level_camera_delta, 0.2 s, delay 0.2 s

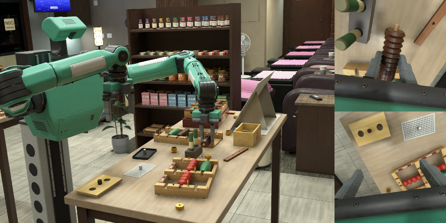R -184 337 1355, 0 100 0, 58 0 81, 110. L 142 509 1548, 0 100 0, 94 0 -35, 32. Base. Camera 608, -1 24 97, 100 5 0

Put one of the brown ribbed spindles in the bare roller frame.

R500500500 L431500425499494499469 B500500500
